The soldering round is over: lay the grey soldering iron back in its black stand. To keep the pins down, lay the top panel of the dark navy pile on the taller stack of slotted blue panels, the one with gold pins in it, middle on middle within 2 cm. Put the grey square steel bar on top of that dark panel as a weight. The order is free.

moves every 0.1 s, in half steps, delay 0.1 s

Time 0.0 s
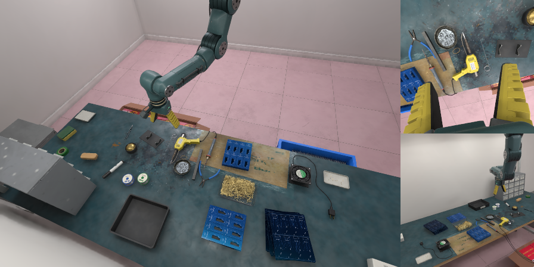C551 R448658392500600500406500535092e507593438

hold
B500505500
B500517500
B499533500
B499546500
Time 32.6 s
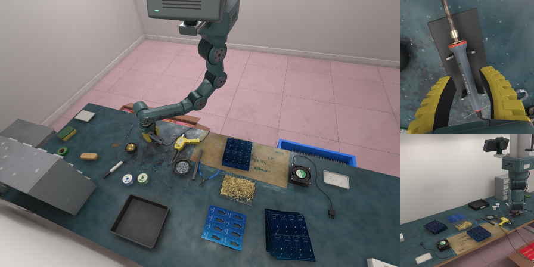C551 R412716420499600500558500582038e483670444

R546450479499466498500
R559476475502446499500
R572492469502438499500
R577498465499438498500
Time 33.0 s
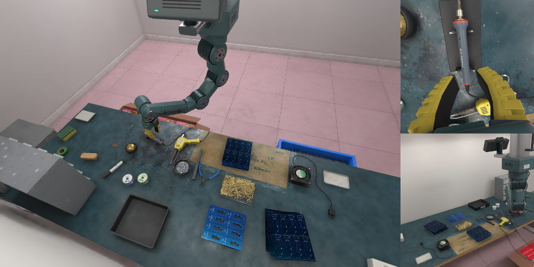C551 R421707416499600500537500593033e487670445

R577502465499438498500
R579502465499438498500
R579502465499438498500
R579502465499438498500
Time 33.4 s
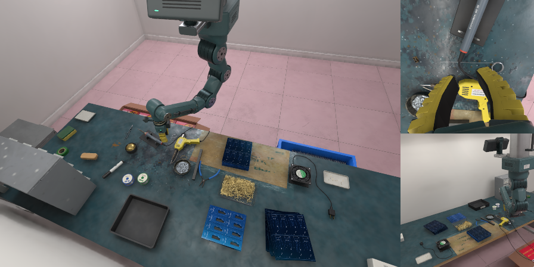C551 R438707409499600500492500600033e497672449

R579502465500438500500
R578502463500436500500
R578504463499436498500
R578502463501438497500
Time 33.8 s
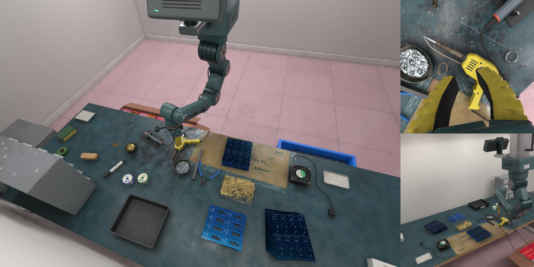C551 R457707400499600500443499582033e504673454

R579502465499438498500
R579502465499438498500
R575502466499440498500
R567502466499446498500
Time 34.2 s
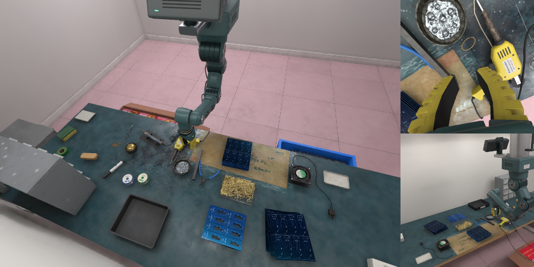C551 R471707394499600500415499553033e505673456

R551502475499460498500
R533502485499474498500
R514500491499488498500
R503500497
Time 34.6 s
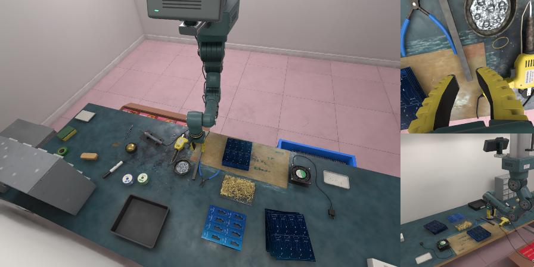C551 R483708388499600500403499524033e505673456

hold
hold
R500520500
R500540500
